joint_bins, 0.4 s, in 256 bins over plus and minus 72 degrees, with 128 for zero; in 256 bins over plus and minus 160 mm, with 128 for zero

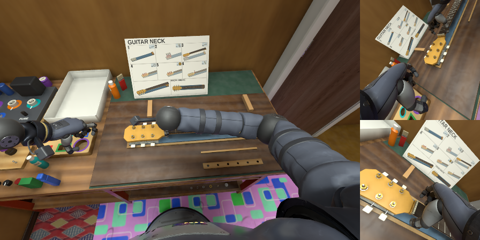R joints 53 20 -77 108 19 -94 82, 493 -11 941, 0 1 -100, 100 -8 0, 43, tips 15 5 125, 15 84 125, 6 44 74, -10 40 66, -21 39 59. L joints 71 82 -90 123 74 -39 5, 436 282 995, 0 0 -100, -77 64 0, 36, tips 15 -12 112, 15 -82 113, 6 -44 74, -10 -40 66, -21 -39 59. Torso joints 789. Base. Head -9 54. Camera 122 -11 1492, 58 -9 -81, -16 -99 0

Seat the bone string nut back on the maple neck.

127 128 127 127 126 130 128 103 128 130 128 128 125 128 128 128 127 128 128 127 128 128 128 128 128 128 128 128 128 128 97 128 128 128 128 128 128 128 128 128 128 128 128 128 128 128 128 128 128 128 128 128
